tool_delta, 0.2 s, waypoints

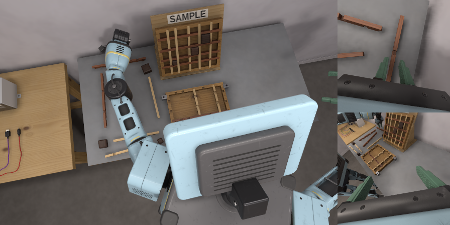R 640 763 281, -75 58 31, 41 3 91, 110. L -314 1056 550, -40 91 -8, -19 0 98, 27. Base. Camera 1113, 0 98 22, 100 0 0

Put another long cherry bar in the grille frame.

R500500500 L497499502499500500500 B500500500
